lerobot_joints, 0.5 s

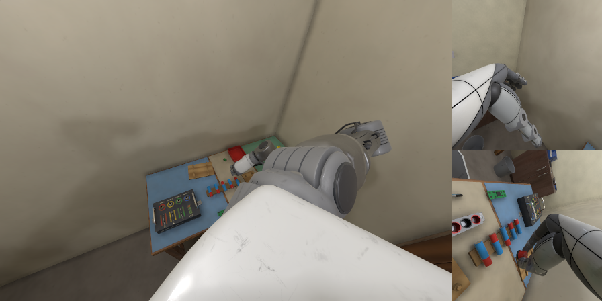R joints -41 68 -12 101 -35 21 24, 311 -505 123, 51 -18 -84, 32 95 -1, 5, tips 16 35 134, 17 64 135, 7 49 67, -11 47 60. L joints -21 79 95 122 -75 98 -105, 279 417 757, 50 -55 -67, -80 -60 -11, 104, tips 9 10 133, 25 -112 135, 7 -113 135, -11 -113 131. Torso joints 907. Base. Head -58 47. Camera 93 -67 823, 36 -57 -74, -84 -54 0
{"right_j1.pos": -40.7, "right_j2.pos": 67.6, "right_j3.pos": -12.3, "right_j4.pos": 100.7, "right_j5.pos": -34.7, "right_j6.pos": 21.3, "right_j7.pos": 24.4, "right_grip.pos": 5, "right_thumb_x.pos": 16.1, "right_thumb_y.pos": 35.3, "right_thumb_z.pos": 133.9, "right_index_x.pos": 16.9, "right_index_y.pos": 63.8, "right_index_z.pos": 135.3, "right_middle_x.pos": 7.1, "right_middle_y.pos": 48.7, "right_middle_z.pos": 67.5, "right_ring_x.pos": -11.2, "right_ring_y.pos": 46.5, "right_ring_z.pos": 60.1, "left_j1.pos": -20.8, "left_j2.pos": 78.7, "left_j3.pos": 94.6, "left_j4.pos": 121.8, "left_j5.pos": -74.8, "left_j6.pos": 97.8, "left_j7.pos": -105.3, "left_grip.pos": 100, "left_thumb_x.pos": 8.8, "left_thumb_y.pos": 9.9, "left_thumb_z.pos": 133.1, "left_index_x.pos": 24.9, "left_index_y.pos": -112.5, "left_index_z.pos": 134.8, "left_middle_x.pos": 6.5, "left_middle_y.pos": -112.5, "left_middle_z.pos": 135.3, "left_ring_x.pos": -11.3, "left_ring_y.pos": -113.1, "left_ring_z.pos": 131.3, "t1.pos": 907.5, "forward.pos": 0.0, "left.pos": 0.0, "turn_left.pos": 0.0, "pan.pos": -57.5, "tilt.pos": 47.4}

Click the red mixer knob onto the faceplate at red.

{"right_j1.pos": -17.7, "right_j2.pos": 73.7, "right_j3.pos": -33.1, "right_j4.pos": 102.1, "right_j5.pos": -42.8, "right_j6.pos": 23.0, "right_j7.pos": 30.9, "right_grip.pos": 0, "right_thumb_x.pos": 18.0, "right_thumb_y.pos": 55.8, "right_thumb_z.pos": 126.9, "right_index_x.pos": 20.0, "right_index_y.pos": 45.7, "right_index_z.pos": 128.1, "right_middle_x.pos": 7.1, "right_middle_y.pos": 48.7, "right_middle_z.pos": 67.4, "right_ring_x.pos": -11.1, "right_ring_y.pos": 46.0, "right_ring_z.pos": 60.2, "left_j1.pos": -20.8, "left_j2.pos": 78.7, "left_j3.pos": 94.6, "left_j4.pos": 121.8, "left_j5.pos": -74.8, "left_j6.pos": 97.8, "left_j7.pos": -105.4, "left_grip.pos": 100, "left_thumb_x.pos": 8.8, "left_thumb_y.pos": 9.9, "left_thumb_z.pos": 133.1, "left_index_x.pos": 24.9, "left_index_y.pos": -112.5, "left_index_z.pos": 134.8, "left_middle_x.pos": 6.5, "left_middle_y.pos": -112.5, "left_middle_z.pos": 135.3, "left_ring_x.pos": -11.3, "left_ring_y.pos": -113.1, "left_ring_z.pos": 131.3, "t1.pos": 907.5, "forward.pos": 0.0, "left.pos": 0.0, "turn_left.pos": 0.0, "pan.pos": -57.5, "tilt.pos": 47.4}
